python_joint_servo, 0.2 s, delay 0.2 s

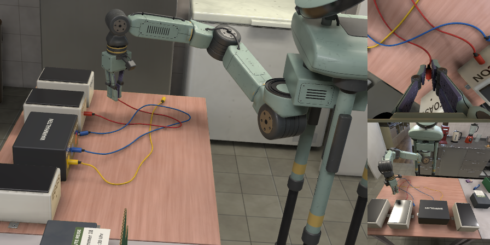R joints 65 109 -83 82 107 -99 64, 744 -209 73, 0 -1 -100, 70 71 -1, 12. Torso joints 574. Base. Camera 555 1447 857, -2 -88 -47, -100 -2 8
arm.servo_j([1.140, 1.894, -1.447, 1.437, 1.871, -1.733, 1.116])
arm.gripper.move(0.012)
torso.move(0.574)
base.move(0.000, 0.000, 0.000)

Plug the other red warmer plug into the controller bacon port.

arm.servo_j([0.994, 1.891, -1.408, 1.567, 1.890, -1.728, 1.025])
arm.gripper.move(0.000)
